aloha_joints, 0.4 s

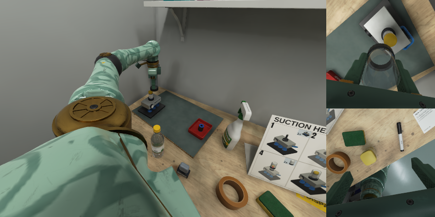R joints 109 33 -103 97 135 -102 88, 465 -148 297, 0 0 -100, 9 -100 0, 110. L joints 83 84 -82 56 124 -107 157, 339 709 228, 0 -1 -100, 49 87 0, 49. Torso joints 471. Base. Head 62 41. Camera 69 75 617, 36 67 -65, 88 -47 0
[1.450, 1.462, -1.438, 0.973, 2.172, -1.864, 2.737, 0.45, 1.898, 0.574, -1.793, 1.685, 2.358, -1.788, 1.539, 1.00, 0.471, 0.000, 0.000, 0.000, 1.084, 0.707]

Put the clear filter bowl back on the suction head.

[1.451, 1.457, -1.425, 0.859, 2.161, -1.874, 2.743, 0.36, 1.898, 0.574, -1.793, 1.685, 2.359, -1.788, 1.539, 1.00, 0.471, 0.000, 0.000, 0.000, 1.084, 0.707]
